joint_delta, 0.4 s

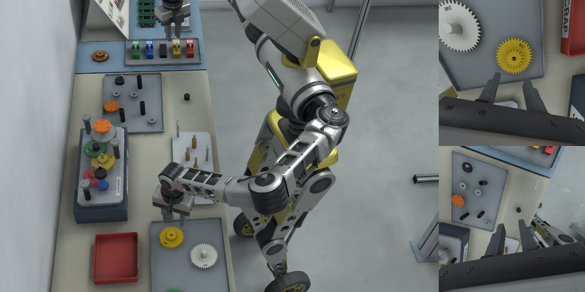R joints 122 92 -98 122 -77 111 107, 295 -394 1121, 0 1 -100, -97 -26 0, 26. L joints 94 35 -115 90 -86 67 -76, 479 178 911, 0 0 -100, 78 -63 0, 43. Torso joints 466. Base. Camera 726 1016 2261, -27 -60 -76, -93 36 5

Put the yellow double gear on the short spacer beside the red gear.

L477512500442504489432500 B500500500
